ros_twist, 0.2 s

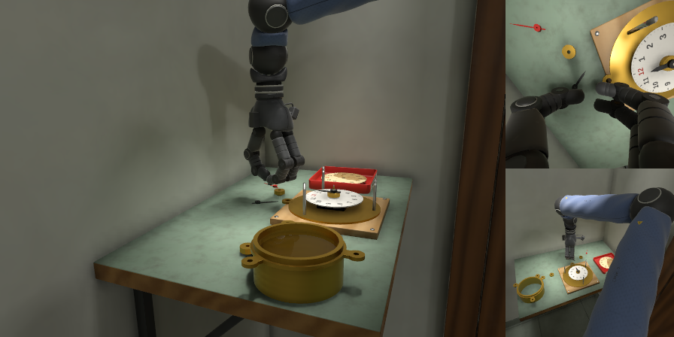R 785 80 58, 0 0 -100, -94 -33 0, 15, tips 0 -20 159, 15 18 160, -15 18 160. Base. Camera 41 374 279, 92 -31 -23, -33 -94 -3

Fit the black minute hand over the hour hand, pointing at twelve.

twist: {linear: {x: 0.091, y: 0.077, z: -0.077}, angular: {x: 0.01, y: -0.01, z: -1.66}}
gripper: {position: 0.016}
thumb: {thumb_x: 0.000, thumb_y: 0.000, thumb_z: 0.000}
index: {index_x: 0.000, index_y: 0.000, index_z: 0.000}
middle: {middle_x: 0.000, middle_y: 0.000, middle_z: 0.000}
cmd_vel: {linear: {x: 0.000, y: 0.000}, angular: {z: 0.00}}
